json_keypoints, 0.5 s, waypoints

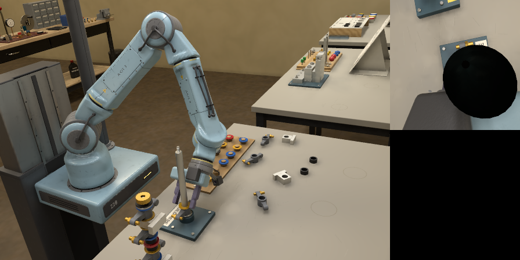R 468 -37 68, -1 -67 -74, -100 1 0, 42. Base. Camera 911 -698 666, -47 77 -43, 87 49 -9
{"arm": {"points": [469.0, 43.5, 157.3, 499.4, -37.2, 68.3, 437.1, -36.8, 68.4]}, "base": [0.0, 0.0, 0.000]}

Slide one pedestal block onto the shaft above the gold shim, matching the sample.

{"arm": {"points": [468.8, 82.5, 190.7, 499.7, 3.1, 101.6, 443.5, 1.0, 101.7]}}
